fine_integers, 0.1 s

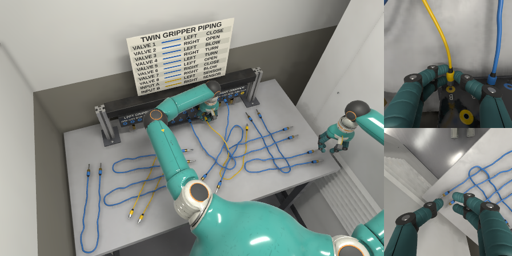R 498 -187 208, 0 -3 -100, 1 100 -3, 15, tips 0 -17 146, 12 15 146, -12 15 146. L 581 344 51, 7 6 -100, -56 83 1, 7, tips 0 17 145, 12 -6 146, -12 -7 147. Base. Camera -222 146 1128, 55 19 -82, 35 -94 2
49796,-18678,20801,-195,-31365,421,1487,0,-1656,14585,1151,1541,14625,-1152,1541,14625,58125,34356,5070,-8990,29191,563,698,0,1728,14480,1151,-622,14618,-1152,-738,14651,0,0,0

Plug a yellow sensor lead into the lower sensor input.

49798,-18678,20796,-195,-31365,419,1505,0,-1651,14590,1152,1508,14599,-1151,1508,14599,58615,34643,4870,-8947,29187,581,0,0,253,13899,1152,513,14134,-1152,475,14129,-5,-1,0
